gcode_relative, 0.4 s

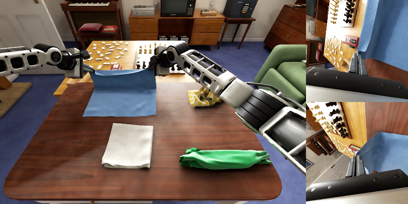R 690 5 923, 63 42 -66, -72 -1 -69, 2. L 688 298 911, 68 -21 -71, -72 -1 -69, 2. Base. Head 0 46. Camera 121 0 1276, 70 0 -72, 0 -100 0

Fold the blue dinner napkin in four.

T1 G91 G1 X-22.5 Y-2.7 Z-4.0 A0.0 B2.3 C0.0 S3.9
T2 G91 G1 X-22.7 Y-1.7 Z-3.0 A-0.1 B2.3 C0.0 S3.8
